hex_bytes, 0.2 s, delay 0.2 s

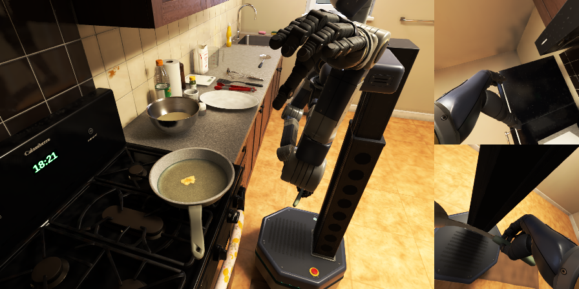R 402 890 880, -3 100 9, 88 7 -46, 9, tips 15 35 124, 21 59 126, 4 60 124, -12 58 121, -27 56 109. L 80 116 315, -70 47 -53, 18 84 51, 96, tips 15 12 123, 21 -106 124, 4 -106 125, -13 -107 122, -28 -104 102. Camera 1591, 0 57 82, 100 1 0

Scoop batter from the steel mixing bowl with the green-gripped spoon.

7FE7FF7F6800800800FFF80080080080080080080080080080080080080080080080E7EE7FD800800800000800800800800800800800800800800800800800800800
